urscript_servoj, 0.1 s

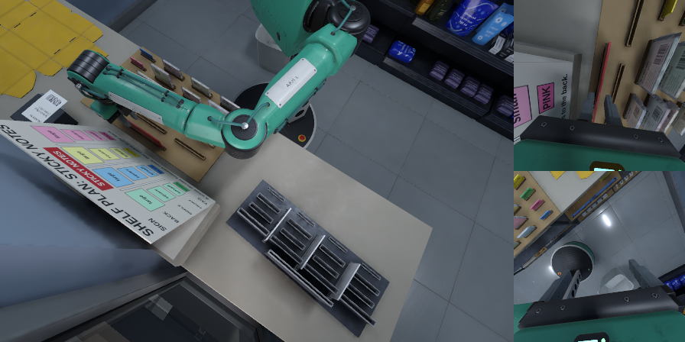R joints 152 82 -117 119 -64 116 -139, 378 -441 339, 0 1 -100, 0 -100 -1, 110. L joints 85 21 -81 76 84 -95 -10, 685 87 110, 0 0 -100, -90 -44 0, 20. Torso joints 578. Base. Camera 591 595 795, -23 -24 -94, -86 51 8
servoj([2.6504, 1.4269, -2.0355, 2.0770, -1.1245, 2.0178, -2.4236]) # right
rq_move(0) # right
servoj([1.4794, 0.3678, -1.4143, 1.3233, 1.4582, -1.6638, -0.1703]) # left
rq_move(209) # left
set_torso([0.578])
set_base([0.000, 0.000, 0.0000])

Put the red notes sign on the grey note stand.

servoj([1.4772, 0.3656, -1.4158, 1.3200, 1.4566, -1.6624, -0.1802]) # left
set_base([0.000, 0.000, 0.0001])
